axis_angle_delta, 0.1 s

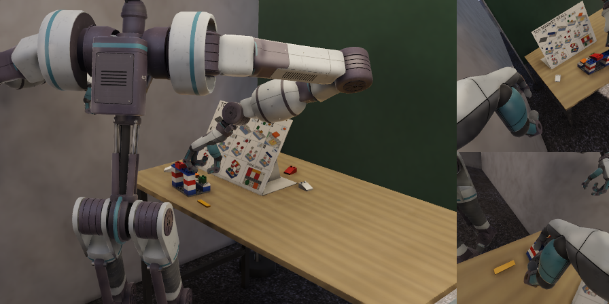R 336 -142 96, -12 0 -99, 10 100 -1, 19, tips 25 31 133, 25 85 135, 9 55 93. L 560 315 241, -11 -6 -99, -68 73 3, 23, tips 24 -28 133, 25 -88 135, 8 -55 93. Base. Camera -1552 -538 826, 94 15 -32, 16 -99 0

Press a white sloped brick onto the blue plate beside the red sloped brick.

right position: -1.4 -2.4 -1.1; rotation: -0.06 0.04 1.00 10.0; gripper: 1.8; thumb: 0.0 0.0 0.0; index: 0.0 0.0 0.0; middle: 0.0 0.0 0.0
left position: 0.0 0.0 0.0; gripper: 2.3; thumb: 0.0 0.0 0.0; index: 0.0 0.0 0.0; middle: 0.0 0.0 0.0
base: 0.0 0.0 0.0
